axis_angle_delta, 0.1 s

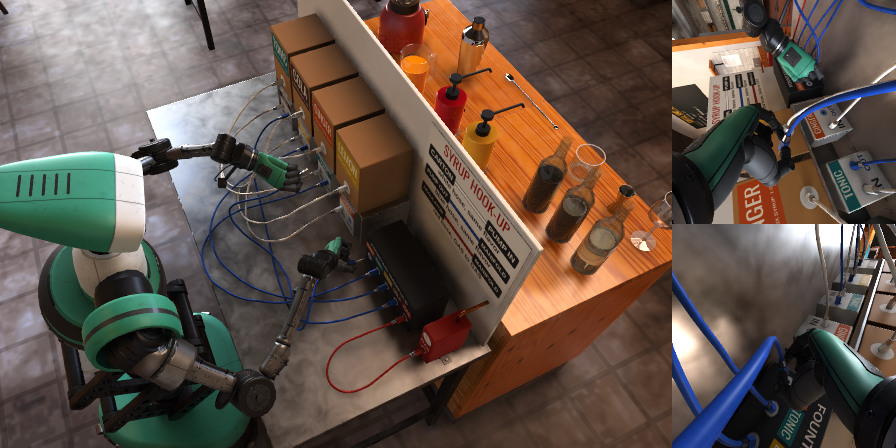R 626 -103 848, 73 -23 -64, 5 96 -28, 3, tips 18 34 107, 19 58 108, 6 45 63, -10 44 56, -22 42 50. L 560 119 1020, 82 16 -56, -19 98 -1, 3, tips 18 -35 107, 20 -59 108, 7 -46 62, -10 -44 55, -22 -42 51. Base. Camera 274 -785 2192, 22 51 -83, 91 -41 0

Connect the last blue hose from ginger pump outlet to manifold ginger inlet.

right position: 0.2 0.1 -0.1; rotation: -0.15 0.87 -0.47 0.1; gripper: 0.0; thumb: 0.2 1.7 -1.0; index: 0.3 -1.6 -1.0; middle: 0.0 0.0 -0.1; ring: -0.1 0.0 -0.1; little: 0.1 0.0 0.0
left position: 0.0 0.0 0.0; gripper: 0.0; thumb: 0.1 -1.0 -0.5; index: 0.1 1.0 -0.6; middle: 0.0 0.0 0.0; ring: 0.0 0.0 0.0; little: 0.0 0.0 0.0
base: 0.0 0.0 0.0
